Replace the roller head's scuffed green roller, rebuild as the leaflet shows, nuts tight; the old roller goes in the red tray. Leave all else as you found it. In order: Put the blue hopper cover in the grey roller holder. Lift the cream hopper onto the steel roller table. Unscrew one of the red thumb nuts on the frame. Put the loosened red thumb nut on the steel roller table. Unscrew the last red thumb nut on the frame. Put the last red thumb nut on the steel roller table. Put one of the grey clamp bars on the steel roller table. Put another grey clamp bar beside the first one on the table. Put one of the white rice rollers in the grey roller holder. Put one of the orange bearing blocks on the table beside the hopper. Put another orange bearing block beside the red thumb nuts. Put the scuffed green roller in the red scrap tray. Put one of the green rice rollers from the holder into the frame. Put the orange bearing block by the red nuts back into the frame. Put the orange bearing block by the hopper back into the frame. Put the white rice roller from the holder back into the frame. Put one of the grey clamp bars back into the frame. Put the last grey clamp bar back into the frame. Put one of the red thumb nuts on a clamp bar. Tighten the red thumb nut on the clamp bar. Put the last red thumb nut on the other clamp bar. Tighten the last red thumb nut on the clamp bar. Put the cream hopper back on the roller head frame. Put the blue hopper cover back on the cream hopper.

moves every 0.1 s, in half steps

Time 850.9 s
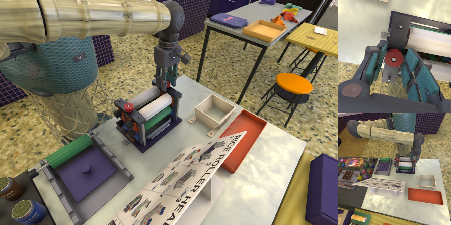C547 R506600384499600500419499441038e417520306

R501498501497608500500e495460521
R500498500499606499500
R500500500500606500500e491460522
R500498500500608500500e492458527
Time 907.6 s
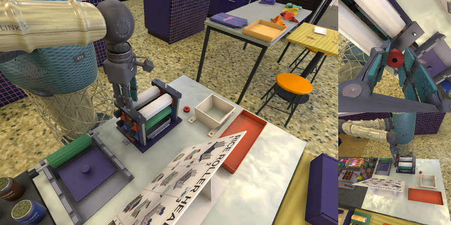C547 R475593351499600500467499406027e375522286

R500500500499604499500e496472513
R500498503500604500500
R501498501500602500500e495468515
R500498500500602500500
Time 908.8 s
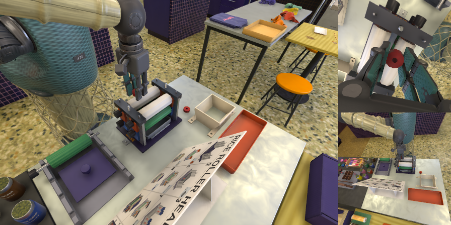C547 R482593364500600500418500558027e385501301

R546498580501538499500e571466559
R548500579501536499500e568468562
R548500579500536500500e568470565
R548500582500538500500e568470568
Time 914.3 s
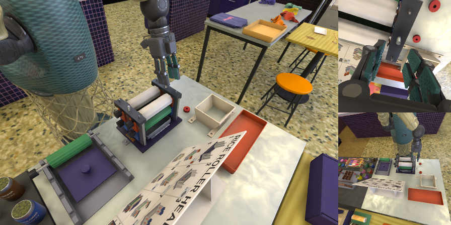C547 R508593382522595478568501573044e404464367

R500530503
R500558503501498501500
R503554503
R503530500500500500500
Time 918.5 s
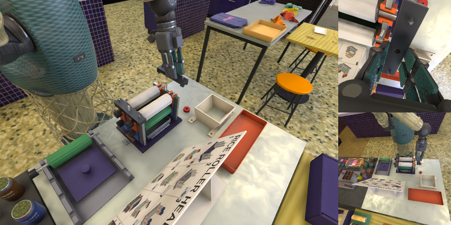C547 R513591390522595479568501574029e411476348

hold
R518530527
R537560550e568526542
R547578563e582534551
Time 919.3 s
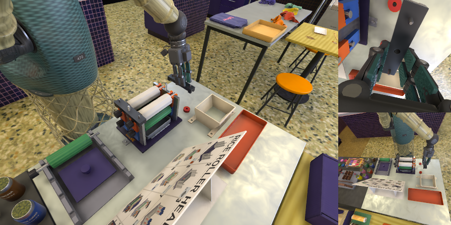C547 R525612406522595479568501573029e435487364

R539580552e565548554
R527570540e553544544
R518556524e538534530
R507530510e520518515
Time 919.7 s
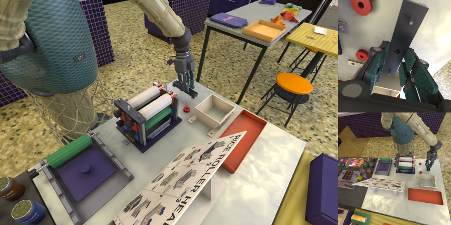C547 R532630417522595479568501573029e447496374

Re506506503
R499498499
hold
hold
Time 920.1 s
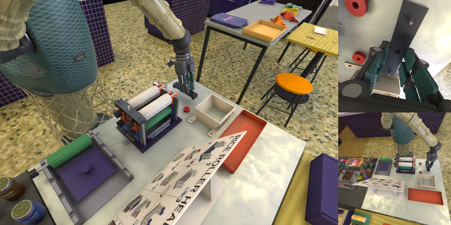C547 R533631417522595479568500574029e447497374

hold
hold
R499498499
R499498499
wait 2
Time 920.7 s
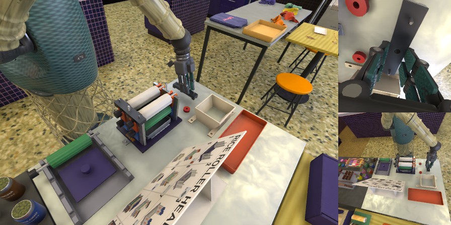C547 R533631417522595479568501574029e447497374

R499516501
R500530503499502499500
R501530501e514514512
R501516501500500500514
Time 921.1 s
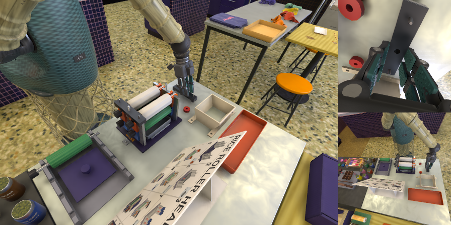C547 R533636417523595478568501573029e449499376

R499506499
hold
hold
hold
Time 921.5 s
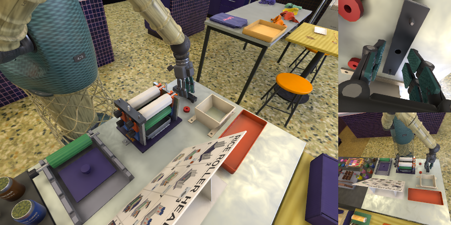C547 R533637417522595478568501573044e450499376

hold
hold
R499474501
R499444499
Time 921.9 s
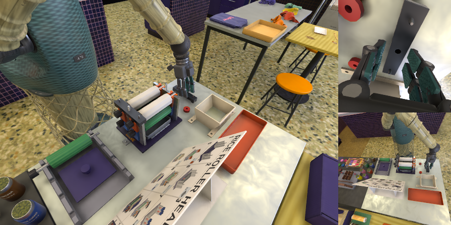C547 R533635417522595478568501573044e449498376

R486420486e457458472
R472414468e444452456
R463414455e436448451
R459418451e433450448
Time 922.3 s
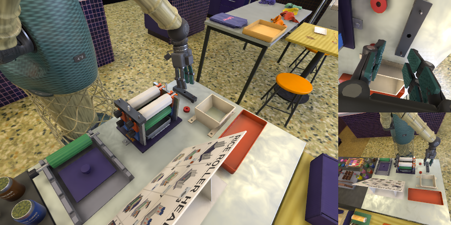C547 R528617411523595478568500573044e437488368

R454422450e429454446
R456422448e426458446
R457420447e423462449
R454422447e422466447
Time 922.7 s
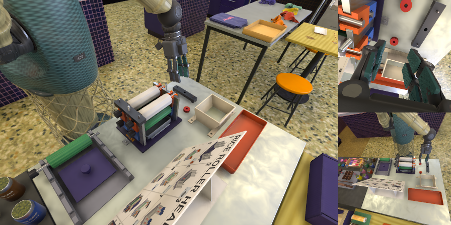C547 R518600400523595479568500573044e421478357

R447440440e423472446
R442460431e422480445
R438480424e423486443
R434490422e425492442
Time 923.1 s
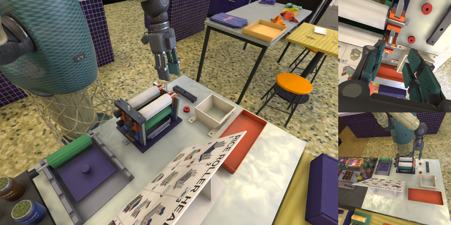C547 R506591385523595479568500573044e404474344

R432494421e425494442
R432496421e422500442
R434496419e419502445
R432498421e416506447
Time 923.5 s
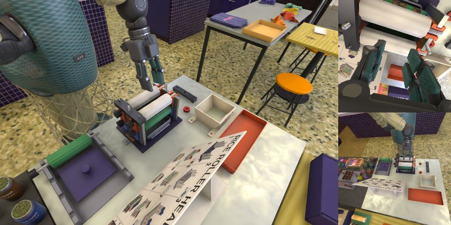C547 R492590368523595479568500573044e387473331

R432496421e413510447
R435500427e419514450
R449510438e440514461
R465522458e468512475
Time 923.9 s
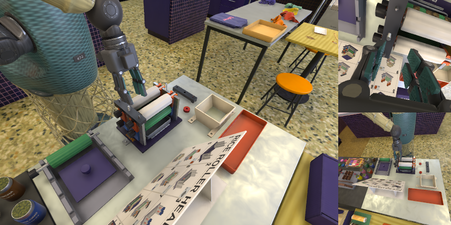C547 R478590352523595479568500573044e370476320

R485518481e487508490
R496506496e499502499
hold
hold
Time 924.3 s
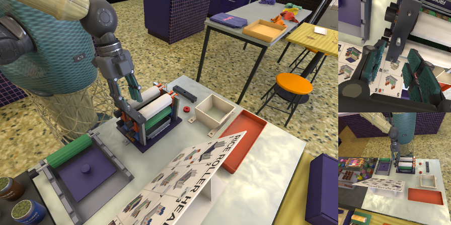C547 R476592349522595478568501573044e368477319

R503510500
R504520499
R503534500
R501542501
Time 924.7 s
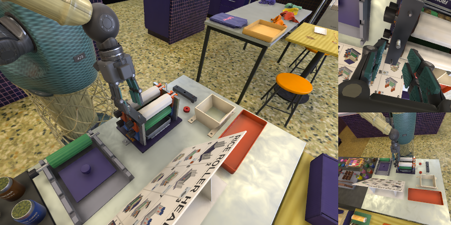C547 R477596349522595478568501573044e371477319

R500536500e523510495
R500524500
R499512501
hold
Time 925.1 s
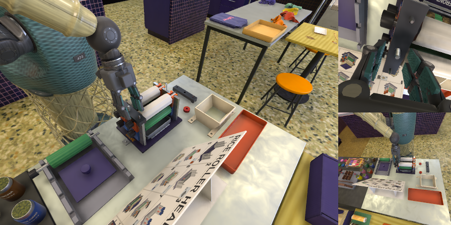C547 R477602349522595478568501573044e374479319

hold
R501500501500500500460
R500500500500500500460
R500500500500500500460
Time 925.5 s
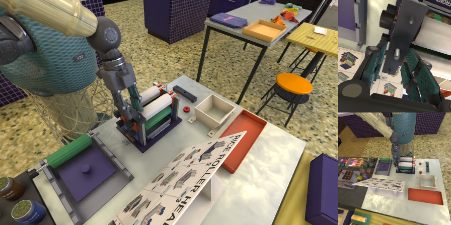C547 R477602349522595478568501573037e374479319

R499500501500500500470
hold
hold
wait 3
R501482501
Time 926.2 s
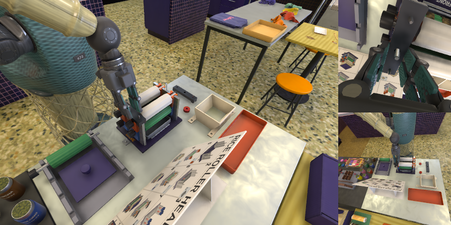C547 R476602349522595478568501573029e374479319

R501466501
R500450500e470494498
R504442504e473494501
R528448526e507488519
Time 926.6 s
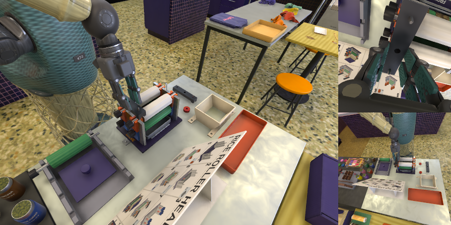C547 R477592350523595478568500573029e369477319

R553464552e546484536
R569482569e577484548
R573496576e588488551
R573502576e591494554
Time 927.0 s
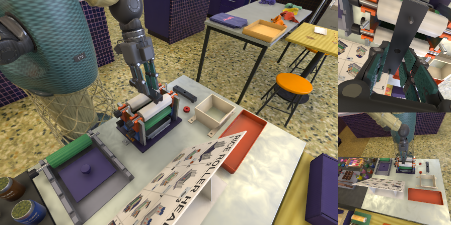C547 R492588365522595478568502573029e383474329

R575504575e587500553
R576502577e585504554
R576504577e584508555
R575506575e581512555
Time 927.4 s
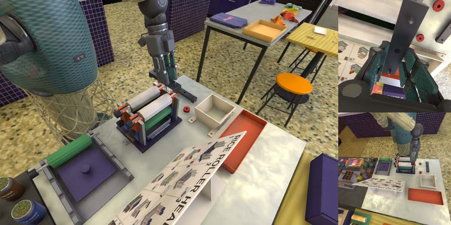C547 R508590381522595478568501573029e402474341

R573514574e579516557
R569532569e581522555
R564552566e584530553
R560562562e582536551
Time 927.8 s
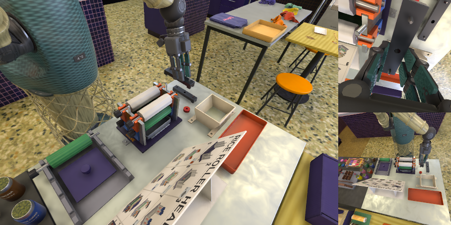C547 R523598396522595478568501573029e420479353

R560562559e578540553
R560562559e577544554
R560564559e574548554
R561564561e571552554
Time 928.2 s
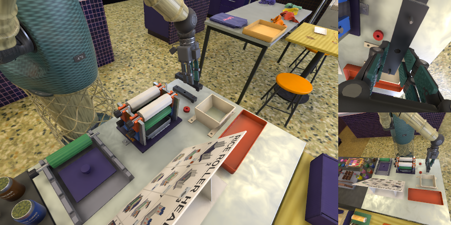C547 R534610408522595478568501573029e437489365

R560564559e568554554
R560564559e565558554
R557562556e561560552
R543560542
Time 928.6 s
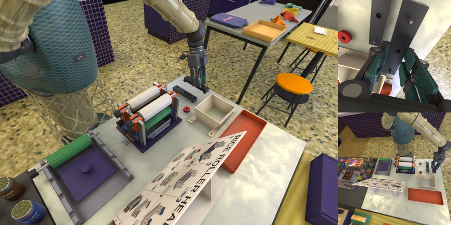C547 R548626422521595478568501573029e452502376

R528550526
R513530510
hold
hold
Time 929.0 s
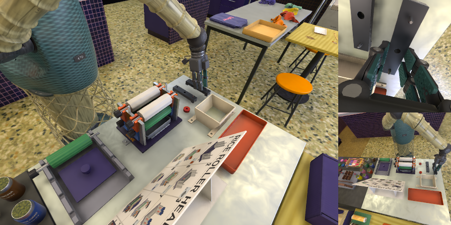C547 R550631424522595478568501573029e456507381

hold
R500514500
R500528500500500503500
R500528500
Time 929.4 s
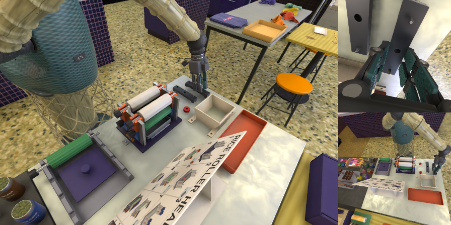C547 R550635424521595478568501573029e457508381

R500518500500500500514e507512496
Re503506494
hold
R500500500
hold
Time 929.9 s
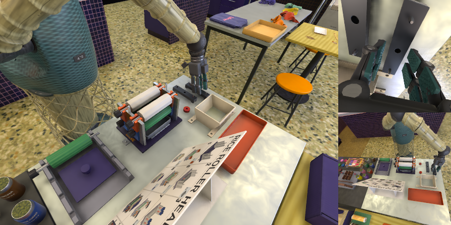C547 R550637424522595478568501573044e458510381

hold
hold
R500472500
R497446500500496500508
R486434491501484501500
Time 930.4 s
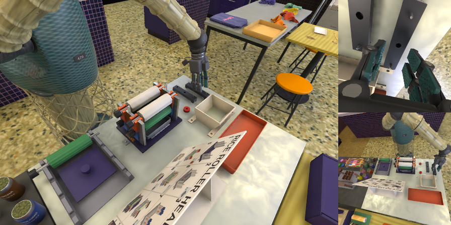C547 R550631424522595479567501574044e456507380

R474438481503472506500e466472436
R462444470503466509500e461476419
R454450464503466509500e455476416
R448452464504466507500e451478417
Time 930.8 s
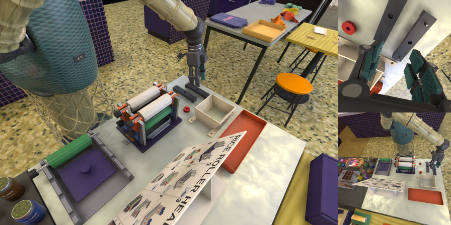C547 R543619418522596485548502587052e447500365

R450452462503464509500e449482416
R450452459501464507500e449486418
R450454459501466507500e448492420
R447452462503466509500
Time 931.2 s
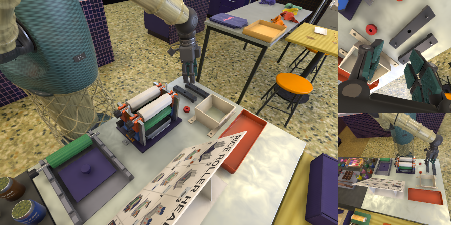C547 R532608410520598492524503597052e436497348

R447452462503464509500
R448454461503464509500
R450454462501466510500e449508430
R450454462501466510500e449510432
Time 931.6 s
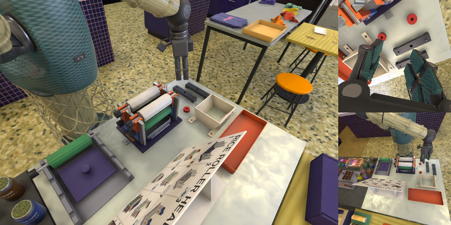C547 R522599403517599498501502600052e424497332

R447458459503464509500e448510434
R443474458500464508500e449514438
R440490455498466507500e452518441
R437502452497466508500e452522444
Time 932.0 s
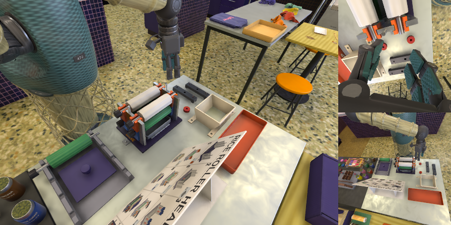C547 R509592393511599502471501596052e413499318

R436504451497464508500
R436506451497464508500
R437508452497464508500e450522451
R437512452496466507500e453524454
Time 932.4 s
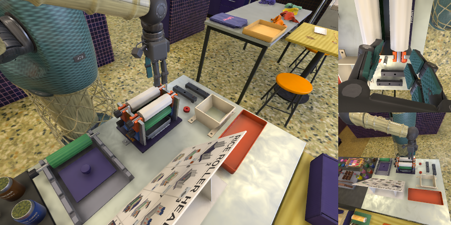C547 R497593383506600503450501586052e401504307

R440516455496466507500e456524459
R453524465496468507500e471524470
R469530477496472507500
R486522488496484504500
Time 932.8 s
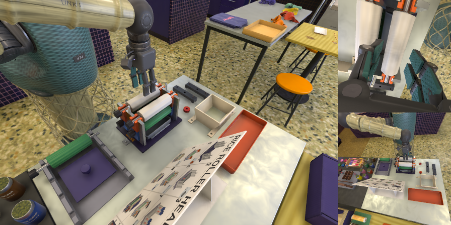C547 R485598374500600500428500570052e394509300

R496508499499494501500
hold
hold
R503520500
